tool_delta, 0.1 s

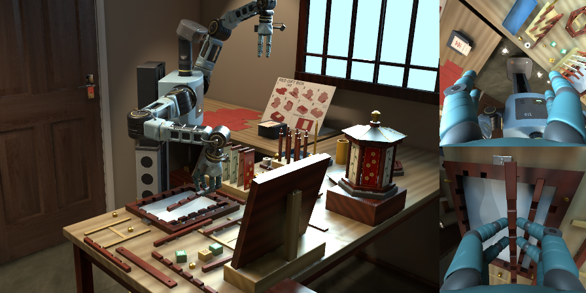R -44 684 1621, -23 96 17, 75 29 -60, 8, tips 18 -13 129, 19 12 130, -19 12 130, -19 -12 130. L 208 261 2239, 0 100 0, -14 0 -99, 112, tips 19 66 131, 19 -66 131, -19 -66 131, -19 66 131. Base. Camera 765, 0 30 95, 100 -2 0

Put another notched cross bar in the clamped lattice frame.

R491487532504505516492t500512495i500481491m500480490r500520490 L500500500500500500500 B500500500
